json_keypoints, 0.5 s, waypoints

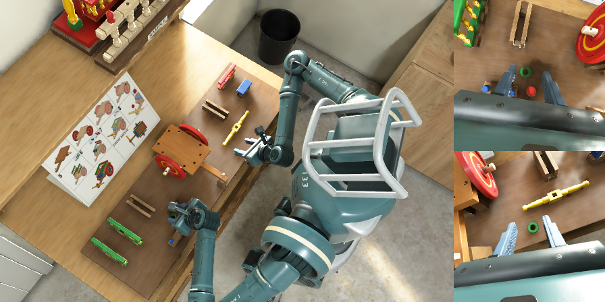R 360 -94 101, 69 -11 -72, -17 -99 0, 46. L 413 236 102, 57 -1 -82, -1 -100 1, 46. Base. Camera 140 535 1547, 16 -37 -92, -84 -54 7
{"right": {"points": [277.2, -80.1, 187.4, 365.3, -61.0, 101.5, 354.3, -126.6, 101.4]}, "left": {"points": [344.4, 237.3, 199.8, 413.1, 203.3, 101.8, 413.6, 268.7, 101.3]}, "base": [0.0, 0.0, 0.000]}

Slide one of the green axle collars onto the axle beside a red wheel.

{"right": {"points": [290.8, -82.0, 124.3, 379.0, -63.4, 38.5, 367.8, -128.9, 38.4]}, "left": {"points": [359.0, 238.6, 135.7, 427.2, 205.3, 37.2, 427.7, 270.8, 37.2]}, "base": [-0.1, 0.0, 0.000]}
